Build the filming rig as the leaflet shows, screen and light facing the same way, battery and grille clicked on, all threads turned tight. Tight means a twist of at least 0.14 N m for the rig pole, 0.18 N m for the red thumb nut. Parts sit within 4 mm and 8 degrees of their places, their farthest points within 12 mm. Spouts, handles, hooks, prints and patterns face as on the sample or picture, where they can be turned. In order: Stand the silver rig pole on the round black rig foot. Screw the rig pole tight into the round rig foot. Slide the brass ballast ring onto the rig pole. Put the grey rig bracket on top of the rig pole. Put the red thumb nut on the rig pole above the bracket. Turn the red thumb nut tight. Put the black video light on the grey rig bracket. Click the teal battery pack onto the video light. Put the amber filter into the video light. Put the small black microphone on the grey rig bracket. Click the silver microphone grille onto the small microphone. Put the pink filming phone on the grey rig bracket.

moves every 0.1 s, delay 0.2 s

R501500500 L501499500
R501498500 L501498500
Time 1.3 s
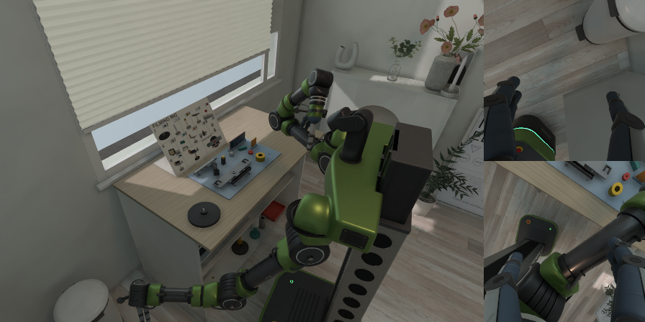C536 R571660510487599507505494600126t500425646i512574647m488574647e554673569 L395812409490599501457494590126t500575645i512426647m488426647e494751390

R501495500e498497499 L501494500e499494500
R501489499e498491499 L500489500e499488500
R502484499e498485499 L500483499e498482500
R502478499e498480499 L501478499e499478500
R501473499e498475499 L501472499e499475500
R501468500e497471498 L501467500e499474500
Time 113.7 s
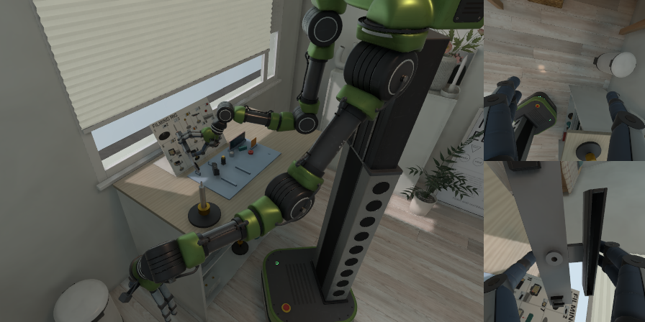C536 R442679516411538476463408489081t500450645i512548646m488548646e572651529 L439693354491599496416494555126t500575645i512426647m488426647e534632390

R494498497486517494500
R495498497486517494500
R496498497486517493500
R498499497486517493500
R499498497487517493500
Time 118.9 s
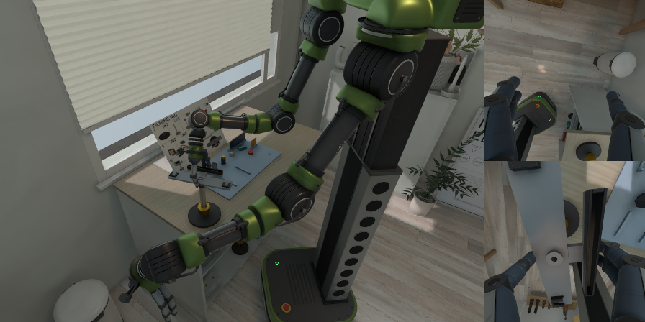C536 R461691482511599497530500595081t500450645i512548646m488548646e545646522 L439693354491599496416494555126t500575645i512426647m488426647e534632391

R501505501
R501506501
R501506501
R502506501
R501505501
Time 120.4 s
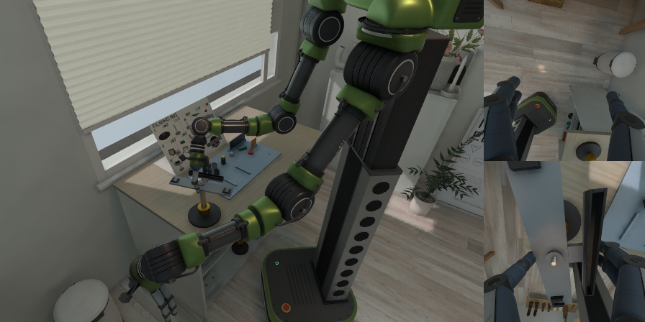C536 R461699482510599497530500595081t500450645i512548646m488548646e546646522 L439693354491600496416494555126t500575645i512426647m488426647e534632391

R501499501
hold
R501499501
hold
hold
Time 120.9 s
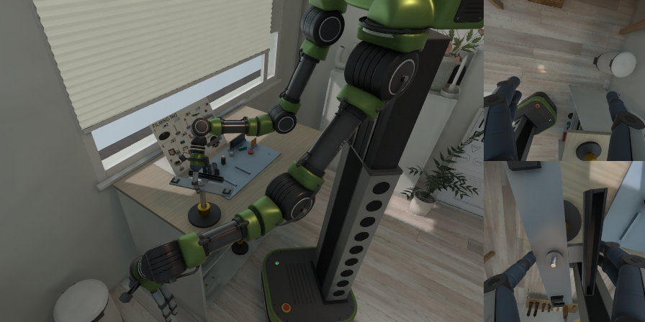C536 R461700482510599497530500595081t500450645i512548646m488548646e545646522 L439693354491599496416494555126t500575645i512426647m488426647e534632390

hold
Rt500527497i500477498m500478498
Rt500509500i500492500m500492500
Rt500499500i500501500m500501500
Rt500498500i500502500m500502500
Rt500497500i500503500m500503500
Rt500497500i500504500m500504500
Rt500492500i500508500m500508500
Rt500494500i500506500m500506500
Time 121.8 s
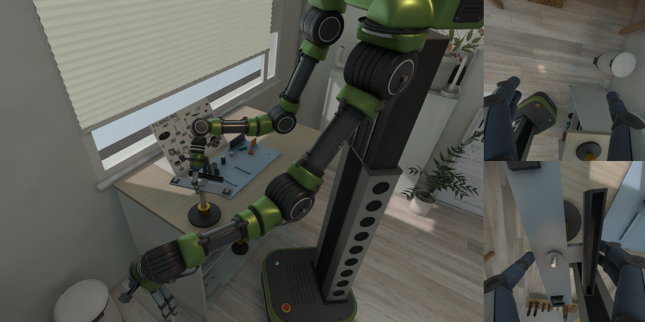C536 R461700482510599497530500595087t500447645i512551646m488551646e546646522 L439693354491600496416494555126t500575645i512426647m488426647e534632391

Rt500497500
hold
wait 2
R501492501
R501483501
R502473503
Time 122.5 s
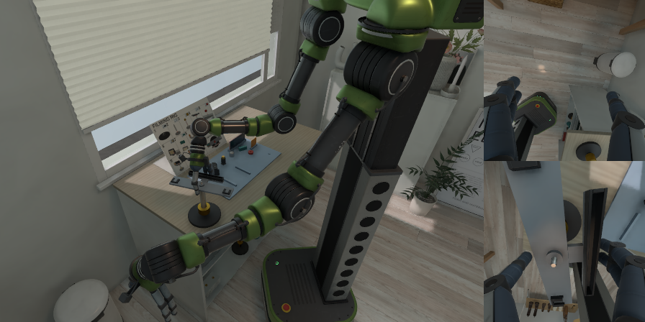C536 R461699482510599497530500595100t500441645i512558646m488558646e546646522 L439693354491599496416494555126t500575645i512426647m488426647e534632391

R504469508500502500500t500506500i500495500m500495500
R511475522500505500500t500514500i500487500m500488500
R517485536501508501500t500513500i500487500m500488500
R523494549501510501500t500513500i500487500m500488500
R526499556501512501500t500513500i500487500m500488500
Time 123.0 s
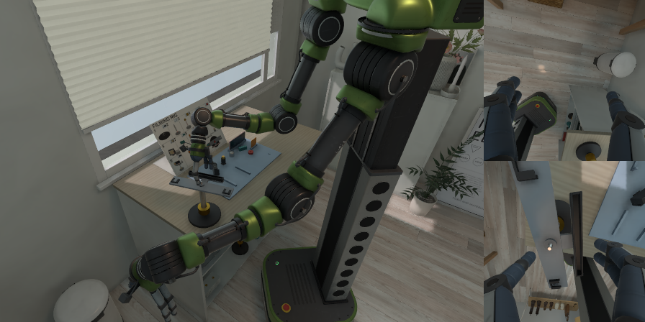C536 R463689486509600497533500594083t500450645i512550646m488550646e547647523 L439693354491600496416494555126t500575645i512426647m488426647e534632391

R528502560501512501500t500513500i500488500m500488500
R529505560501513501500t500511500i500488500m500488500
R528509559502513501500t500505500i500495500m500495500
R527513558502513501500t500503500i500495500m500495500
R526517558502512501500t500503500i500498500
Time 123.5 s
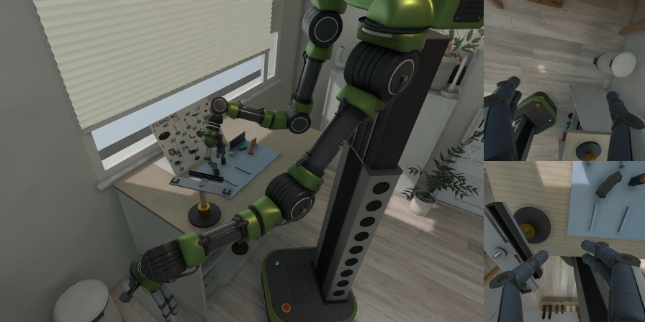C536 R476690513506600496552500586047t500468645i512531646m488533647e567651529 L439693354491599496416494555126t500575645i512426647m488426647e534632390

R527521557501512501500t500512497i500491498m500491498
R526524556501512501500t500503500i500498500m500497500
R526526555501512501500t500497501i500501501m500500501
R525527554502512501500i500503501m500502501
R526528554502511501500
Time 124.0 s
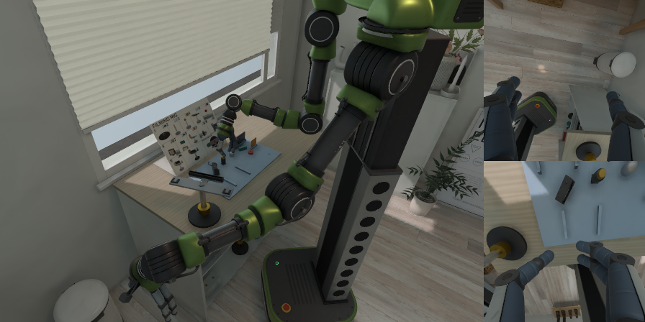C536 R488700538504600496567500574037t500473645i512527646m488528646e580651527 L439693354491599496416494555126t500575645i512426647m488426647e533632390

R525528554502511501500t500499500
R525528554502512501500
R525528555502512501500
R525528555502512501500
R525527555502511501500
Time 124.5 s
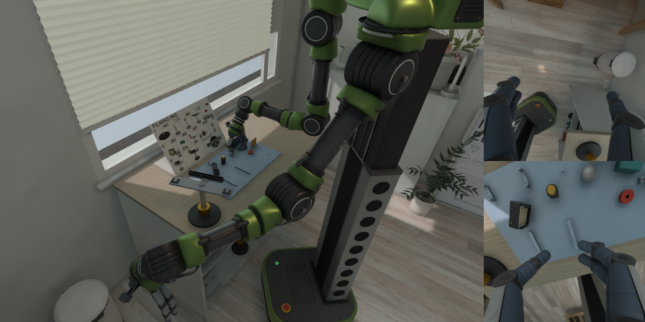C536 R498711560502600497578500562042t500470645i512529647m488528647e582650524 L439693354491599496416494555126t500575645i512426647m488426647e533632390

R525527555502511501500
R524526553502511501500
R523526551501511500500
R520522545501510500500
R517518537501508500500
